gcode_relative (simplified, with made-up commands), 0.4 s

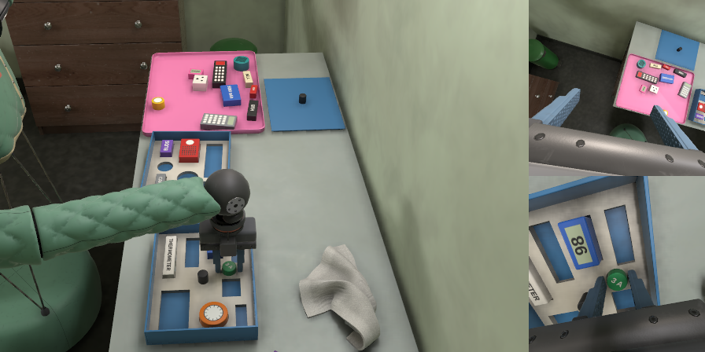R 713 -639 33, 0 0 -100, 100 -7 0, 35. L 584 383 479, 43 0 -90, 0 -100 0, 110. Base. Camera 659 -1447 966, 12 75 -65, 99 -14 2

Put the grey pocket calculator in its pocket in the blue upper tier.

T1 G91 G1 X0.4 Y-0.1 Z3.3
